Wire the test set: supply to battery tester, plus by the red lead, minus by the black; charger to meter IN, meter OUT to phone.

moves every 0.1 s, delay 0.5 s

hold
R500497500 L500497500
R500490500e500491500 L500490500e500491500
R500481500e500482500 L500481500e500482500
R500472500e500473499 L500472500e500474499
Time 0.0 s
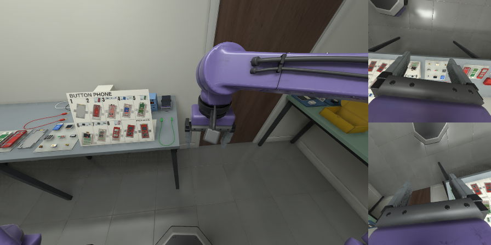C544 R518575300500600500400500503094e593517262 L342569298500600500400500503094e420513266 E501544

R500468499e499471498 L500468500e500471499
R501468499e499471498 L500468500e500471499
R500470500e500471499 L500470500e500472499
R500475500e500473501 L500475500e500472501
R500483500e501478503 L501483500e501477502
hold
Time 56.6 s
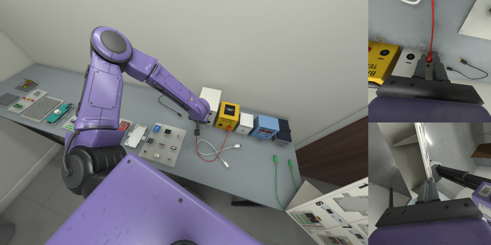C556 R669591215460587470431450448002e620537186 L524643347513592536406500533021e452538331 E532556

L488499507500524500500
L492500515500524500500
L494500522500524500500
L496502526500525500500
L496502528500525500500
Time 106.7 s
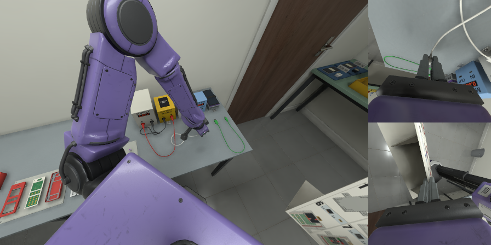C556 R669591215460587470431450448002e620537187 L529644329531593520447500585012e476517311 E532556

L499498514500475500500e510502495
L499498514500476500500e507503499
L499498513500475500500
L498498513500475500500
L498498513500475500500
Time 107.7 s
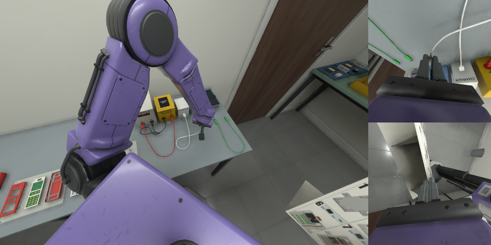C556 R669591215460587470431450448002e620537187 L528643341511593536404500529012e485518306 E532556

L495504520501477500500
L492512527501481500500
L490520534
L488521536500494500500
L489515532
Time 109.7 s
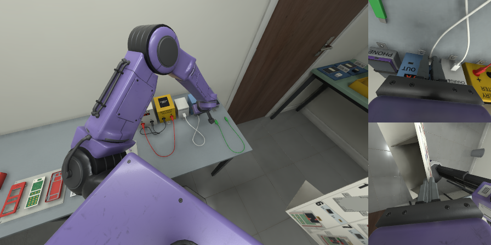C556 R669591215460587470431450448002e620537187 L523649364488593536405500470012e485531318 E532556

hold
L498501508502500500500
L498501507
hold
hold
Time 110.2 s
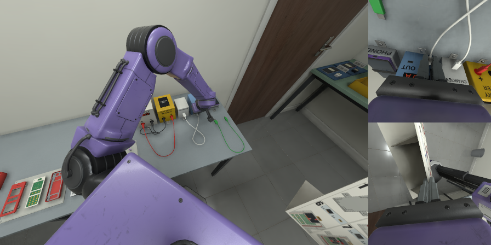C556 R669591215460587470431450448002e620537187 L522649367488593535405499470012e484532321 E532556

L498501507
L497501508
hold
hold
hold
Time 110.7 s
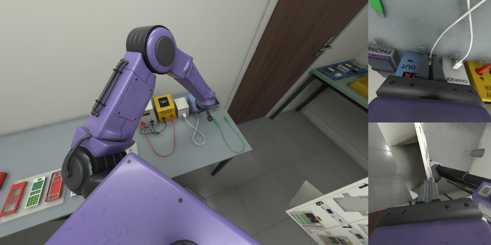C556 R669591215460587470431450448002e620537187 L522649367489593535405500470012e484532321 E532556

L499501504
L500501499
hold
L500501498
hold
L500500499
hold
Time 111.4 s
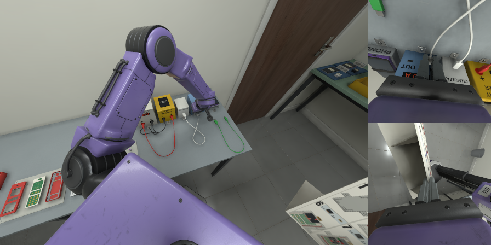C556 R669591215460587470431450448002e620537187 L522649368489593535405500470012e483533321 E532556

hold
L500500500500500500521
L500498500
L501488496e498491494
L505477491e496484490
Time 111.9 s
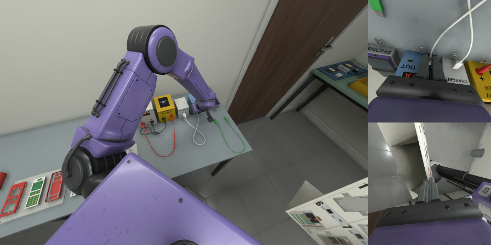C556 R669591215460587470431450448002e620537186 L522649367489592537405500470012e485532319 E532556

L517470485e500482486
L530470481499500500504e506486486
L544479480e517498487
L554490481
L559500482
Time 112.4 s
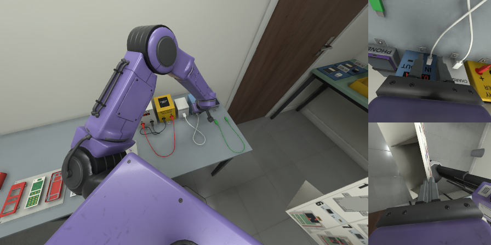C556 R669591215460587470431450448002e620537187 L522648366488592537405500470033e485531319 E532556

L559505483
L550511485
L539517488500500499500
L525519493
L513518496
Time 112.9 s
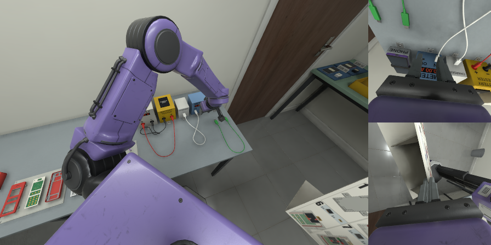C556 R669591215460587470431450448002e620537187 L535638360488593536405500470037e489528314 E532556

L505513499
L501509500e504504498
hold
hold
hold
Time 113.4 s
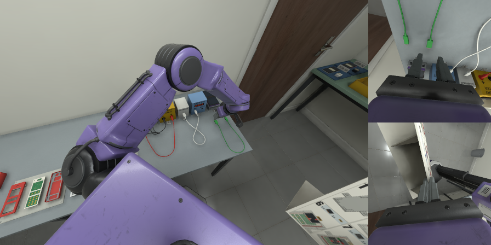C556 R669591215460587470431450448002e620537187 L554643354488593536405499469037e500538311 E532556

hold
hold
hold
L498508501
L496517502
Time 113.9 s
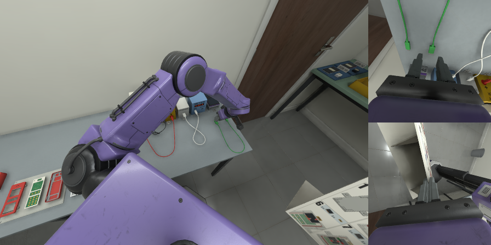C556 R669591215460587470431450448002e620537187 L556647353489593536405500470037e502541311 E532556

L495525502
L496527502
L497523501
L498517500
L499510500
hold
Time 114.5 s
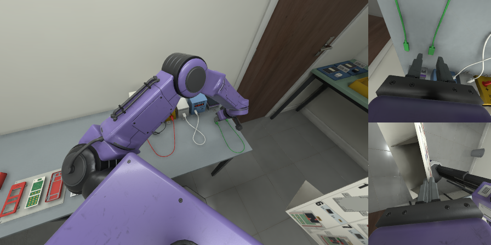C556 R669591215460587470431450448002e620537187 L555650354489593536405500470037e502543311 E532556

L500502500
hold
L500500500500500500463
hold
hold
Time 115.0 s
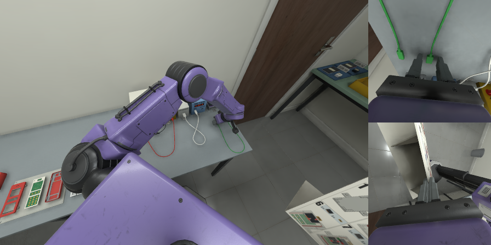C556 R669591215460587470431450448002e620537187 L554658354489593536405500470037e504548313 E532556

hold
hold
L499500500
hold
hold
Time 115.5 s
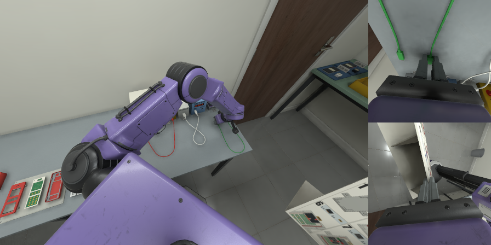C556 R669591215460587470431450448002e620537187 L554658354488593536405500470016e504549313 E532556

hold
L496487501
L489475503
L473470508e480466502
L457476513e474466506
L452487520e473474509
L457494525e475485512
L470499526e482496512
L482501523e488501510
L492500515
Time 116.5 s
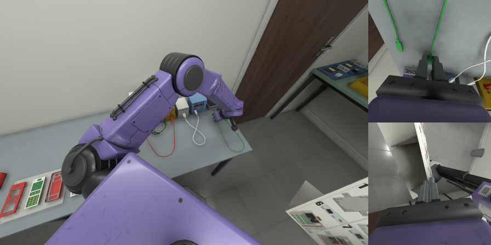C556 R669591215460587470431450448002e620537187 L550651355489593536405500470016e501543313 E532556

L496500508
hold
hold
L500500500
hold
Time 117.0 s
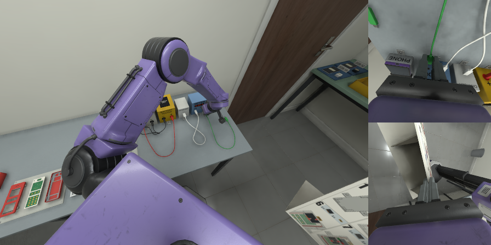C556 R669591215460587470431450448002e620537186 L536649365489593536405500470016e492537317 E532556

hold
L499500503
L498500507
L497500510
L497500509
L496500508
L497500508
L497499508
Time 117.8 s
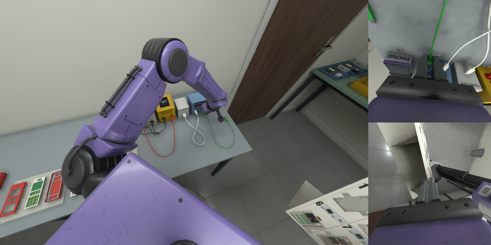C556 R669591215460587470431450448002e620537187 L536649366488593536405500470016e491537318 E532556

L497500508501500500500
hold
hold
hold
L497500510
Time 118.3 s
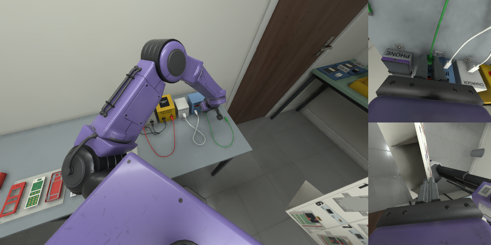C556 R669591215460587470431450448002e620537187 L535649370489593536405500470016e490538320 E532556

L496500513502500500500
L495500516
L495500517
hold
hold
hold
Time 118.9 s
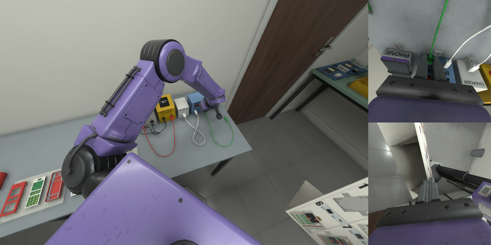C556 R669591215460587470431450448002e620537187 L534649371489593535405500470016e489539321 E532556

hold
L499500506
L501500500
L501500498502500500500
hold
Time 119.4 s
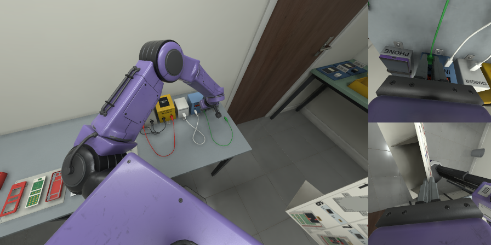C556 R669591215460587470431450448002e620537188 L533649373489593534405500470016e488540323 E532556

hold
hold
R499499498 L501500499500500500521
L501498499
R499499499 L502487495
L506475490
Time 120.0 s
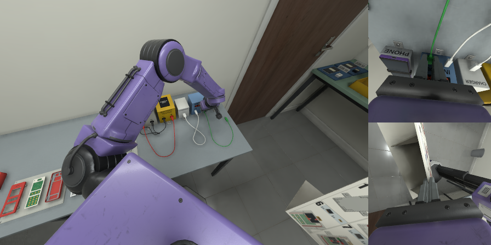C556 R669591215460587470431450448002e620537186 L534649371489593536405500470016e489539320 E532556

R499499501 L520468484e505482486
L536471481500501500496e514491483
L551481480e525506484
L561491482500502500500e532520486
L565499484e536531487
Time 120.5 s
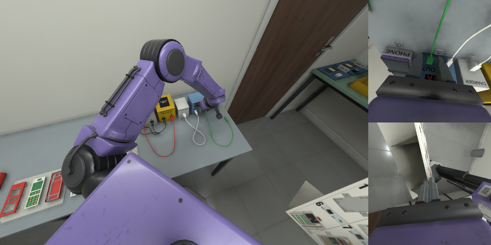C556 R669591214460587470431450448002e620537186 L534648371489593536405500470037e489538320 E532556

L565504485499502500500
L558510486
L548516488500502499500e523547495
L531519492e514539499
L516519496e508530503
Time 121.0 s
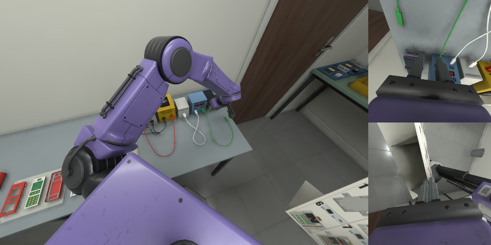C556 R669591215460587470431450448002e620537187 L549638364489592537404500471033e495536315 E532556

L505514500
L501510501
hold
L500502501500500500500
hold
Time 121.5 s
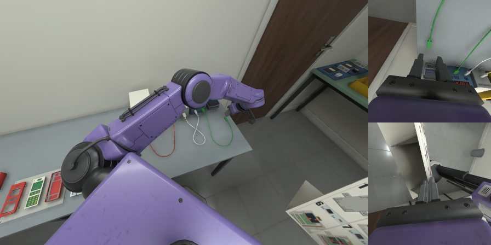C556 R669591215460587470431450448002e620537187 L571642358490593536404500473033e507553311 E532556

hold
hold
hold
hold
L497508501500498500500
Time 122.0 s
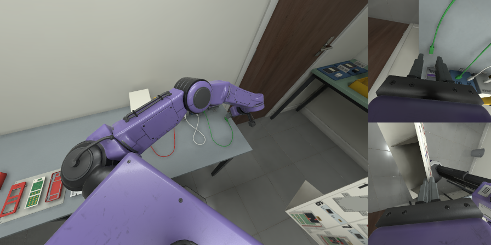C556 R669591215460587470431450448002e620537186 L573647358490593536404500473033e508558311 E532556

L495517503500496500500
L495525504500495500500
L496526504500495500500
L497523502
L498518500
hold
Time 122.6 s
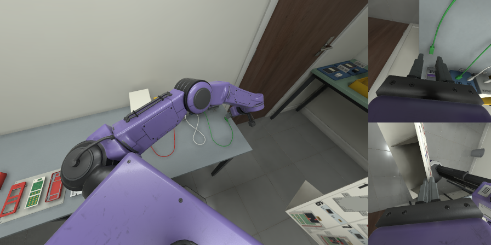C556 R669591215460587470431450448002e620537187 L573648358490593536404500472033e508559311 E532556

L500505500
hold
hold
hold
L499499500500500500467
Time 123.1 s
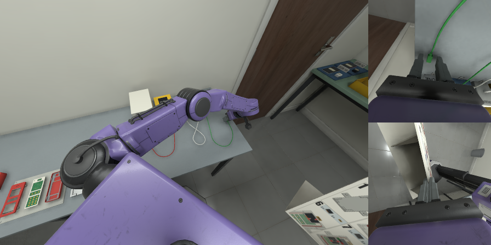C556 R669591215460587470431450448002e620537186 L571657359488593535405500468033e509567311 E532556

hold
hold
hold
hold
hold
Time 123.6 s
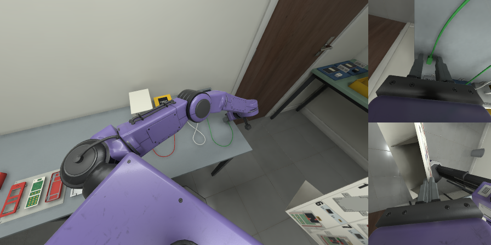C556 R669591215460587470431450448002e620537186 L571658359488593535405500468030e509569310 E532556

L497488501
L492477504500501499500
L479471512
L467475519499502500500
L463484526
L468493530499501500500
L477499528
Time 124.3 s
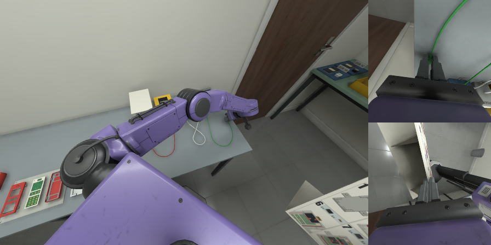C556 R669591215460587470431450448002e620537186 L571656359488593536405500468012e509568311 E532556

L486500523e493501506
L493500515
hold
hold
hold
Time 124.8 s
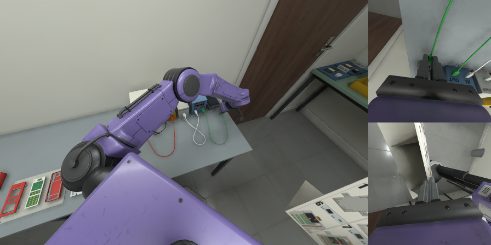C556 R669591215460587470431450448002e620537187 L561649367489593535405500470012e501555318 E532556

hold
L498501504501500500500
L497501508
L496500510
L496500509
L496500508
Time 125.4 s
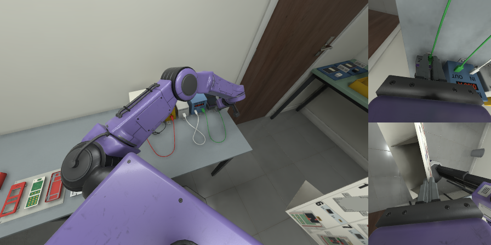C556 R669591215460587470431450448002e620537187 L557649373489593535405500470012e499556320 E532556

L497500507501500500500
L497500508
L497500509
L497500509
L497500508
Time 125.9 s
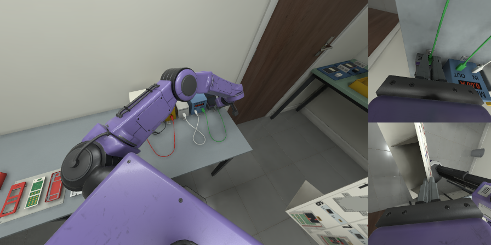C556 R669591215460587470431450448002e620537186 L556649376489593536405500470012e498557320 E532556

hold
hold
L497500510502500501500
L496500512
L495500514
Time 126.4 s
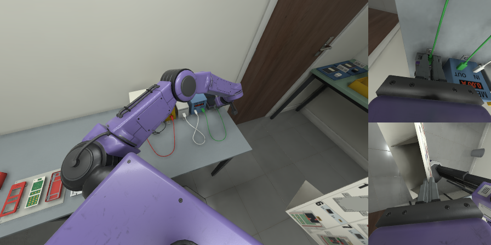C556 R669591215460587470431450448002e620537187 L556649378489593536405500470012e498558322 E532556

L495500514503500500500
L495500513
hold
hold
hold
L498500506
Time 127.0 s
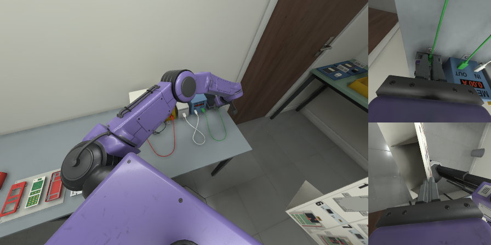C556 R669591215460587470431450448002e620537187 L555649379488593536405500470012e498559322 E532556

L500500499502500500500
L501500498
hold
hold
hold
R500499498 L500499498
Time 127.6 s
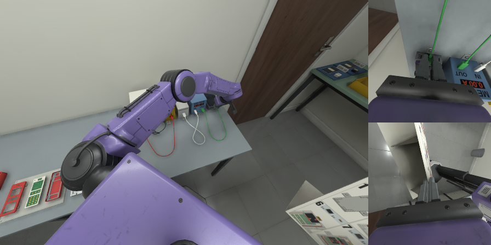C556 R669591215460587470431450448002e619537188 L555649379489593536405500470012e497559322 E532556

hold
L500500498499500500521
R499499499 L500500499
R499497499 L500493498
R499493501 L501480494
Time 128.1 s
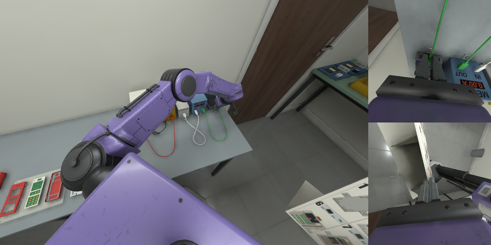C556 R669591215460587470431450448002e620537186 L556649378489592537405501470012e498557321 E532556

R499489502e496492506 L499469483500501500500
R499486501e495489508 L495463468500504500500
R499486500e494488508 L488465455500508500500
R499486499e493488508 L482472445499511500500
R499488499e495491507 L477479440499513500500
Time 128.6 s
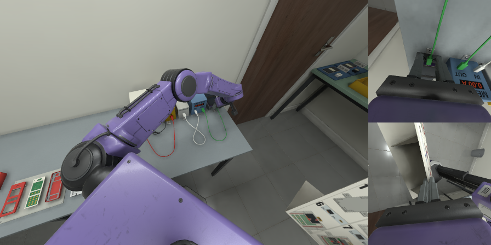C556 R669591214460587470431450448002e620537186 L556649378489592537405500470033e498557321 E532556

R499492500e496494505 L475484438499514500500
Re498497503 L475486441499513500500
L477487446499512501500
L481490455499510501500
L485492465499508501500e489480487
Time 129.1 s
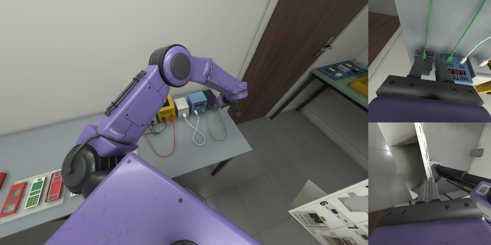C556 R669587215460587470431450448002e618533189 L553636365492592538403501477033e493539318 E532556

L490496477
L494498488
L497500495499501500500
L499500499
hold
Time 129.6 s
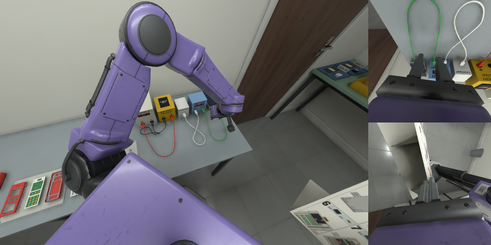C556 R669585215460587470431450448002e618532190 L545630344498592538400501493033e484522312 E532556

hold
B500500501
B500500507
B500500520
R499499501 B500500537
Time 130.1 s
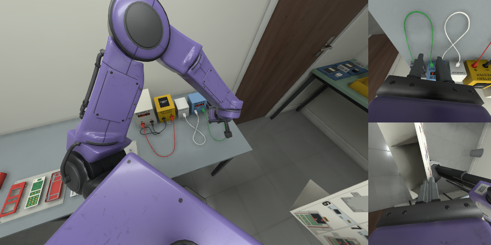C556 R669585215460587470431450448002e618532190 L541629336500593537400500499033e482519309 E532556

R498498503 L498500501 B500500551
L497501502 B500500562
R498498503 B500500569
L498500501 B500500575
R499499501 B500500576
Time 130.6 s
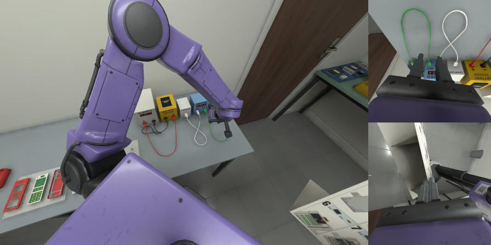C556 R669585215460587470431450448002e617532189 L541629337500593537400500499033e483519310 E532556

B500500575
B500500570
B500500563
B500500552
R499499498 B500500540
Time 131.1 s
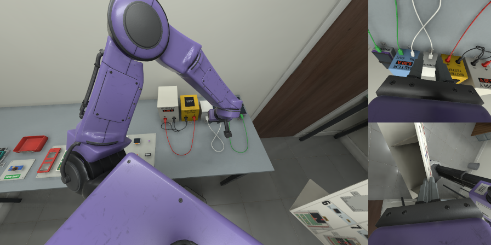C556 R669585215460587470431450448002e617532187 L541629337500593537400500499033e484519310 E532556

R499499497 B500500525
L501499498
R500500496 L502499498
R500500497
hold
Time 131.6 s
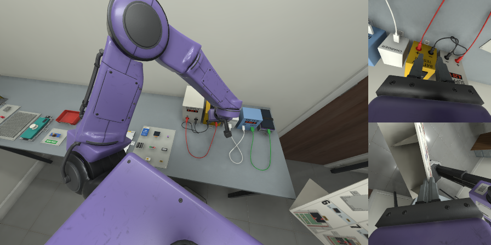C556 R669585215460587470431450448002e618532189 L541629337500593537400500499033e483519309 E532556

hold
hold
Le498502504
Le489510517
L500500499e479521532
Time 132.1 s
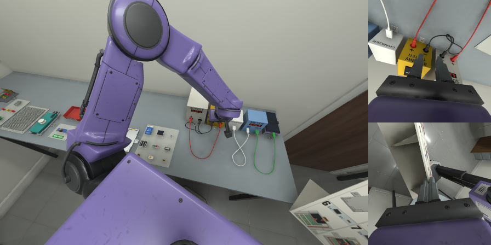C556 R669585215460587470431450448002e618532190 L542629337500593537400500499033e482519310 E532556

Le473532541
Le471539543
Le472544540
Le474547536
Le477550531
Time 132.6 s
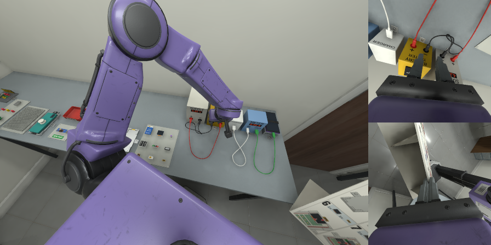C556 R669585215460587470431450448002e618532190 L542629336500593537400500499033e481520311 E532556

Le479552526
Le483552521
R497499502 L496499501e481549517
R486498511500498500500e494489499 L483497501500501500500e474533510
R472498521500495501500e489484498 L468495501500503500500e463515506
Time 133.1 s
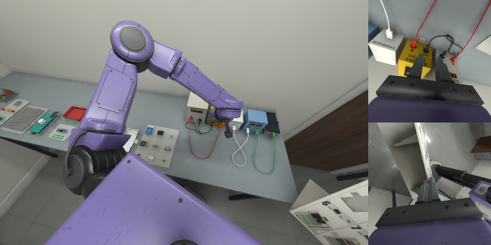C556 R669585215460587470431450448002e618532190 L542629336500593537400500499033e470535327 E532556

R457497531500492501500e485479496 L451492501501504500500e448500502
R447497538500491501500 L439490501501505500500e436495497
R442497542500490501500 L433489502500505500500e428495491
R441497544500490501500 L432490504500506500500e422501485
R441498544500490501500 L432492507499506501500
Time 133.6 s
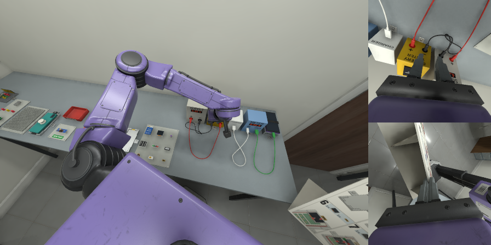C556 R668585216460587470431450448002e617531190 L540629336500593537400500499033e462555336 E532556

R441498545501490501500 L432494509500506501500
R441498545501490501500e492489515 L432495512500506501500
R440497545500490501500e493491520 L432496513500506500500
R441497544500489501500e492490525 L433497514500506500500
R441498545500490502500e489489530 L434497514499506501500
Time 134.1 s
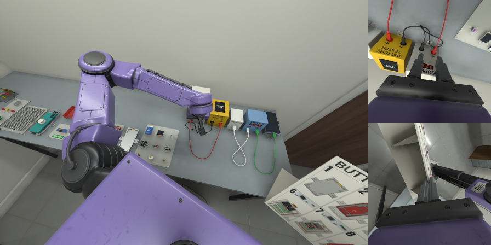C556 R647584232465587465439450438002e612524189 L515624338503593538400501507033e437554335 E532556

R441498545500490502500e487488535 L439498513499505501500
R441498545500490502500e485489538 L446498512500505501500
R441498545500489501500e482490541 L458498510
R441498545500489501500e480492543 L470499508500503501500
R441499545500489501500e478494545 L483499505
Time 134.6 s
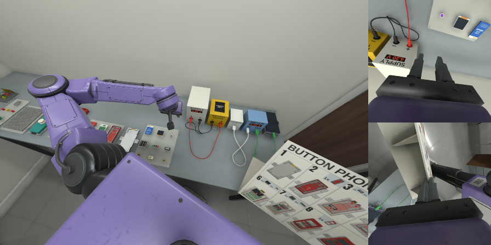C556 R623584251471587460449451430002e608519196 L488622344507593537401501516033e403563319 E532556

R441499546500490501500e476497546
R441499546500490501500 L497500501500500500500
R441498546500490501500
R441498545500490501500
R441498545500490501500
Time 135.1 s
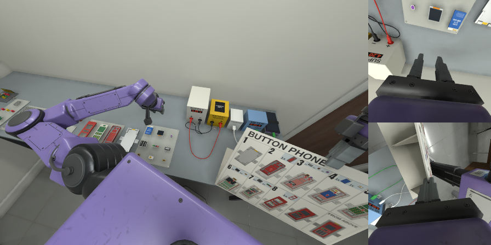C556 R600583269476587457460451423002e602514211 L469621348508593537402500522033e388578297 E532556

R442500545500490501500
R445504544500490502500
R457514539500492502500
R471523532500495501500
R486527522500497501500
